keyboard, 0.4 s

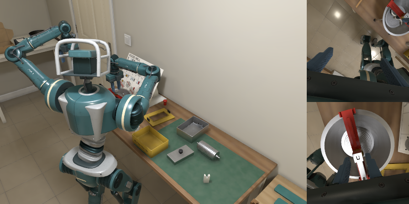R -250 825 1409, 1 100 0, 72 -1 69, 34. L -494 602 1351, -1 100 0, 93 1 -37, 110. Base. Camera 1020, 0 55 83, 100 0 0

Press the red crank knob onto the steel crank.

R> d45 r29 w3 i1 e2 z16
